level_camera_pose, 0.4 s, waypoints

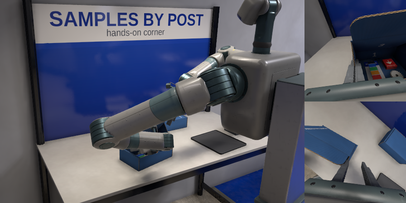R 122 591 1519, -26 94 25, 45 -11 89, 48. L -80 687 1358, -60 47 64, 73 -1 68, 2. Base. Camera 1589, 1 30 95, 100 -3 0
R530648630474594525545489589048 L480672590440547564573499568002 B500500500

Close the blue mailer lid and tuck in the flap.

R529640632484597517515485598061 L480672590440547565573499568004
